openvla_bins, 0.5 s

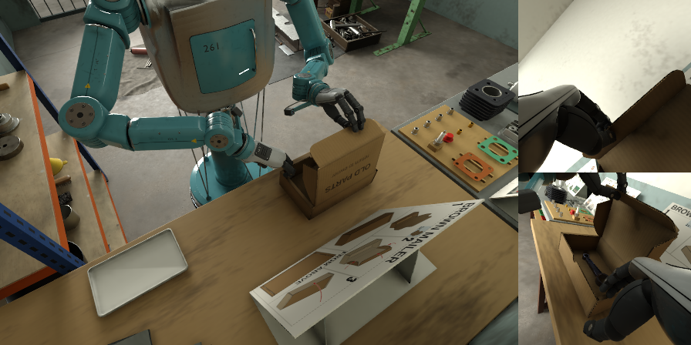R 46 -13 814, 18 35 92, 93 23 -27, 51, tips 15 14 124, 21 80 126, 4 79 125. L 231 -109 708, 49 85 -19, -17 31 94, 0, tips 15 -41 123, 20 -53 125, 4 -53 126. Base. Camera 722, -3 -61 -80

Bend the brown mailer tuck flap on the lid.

128 128 128 128 128 128 136 128 128 128 128 128 128 128 128 128 128 135 140 149 117 136 6 125 149 137 128 112 135 127 117 133 128 128 128
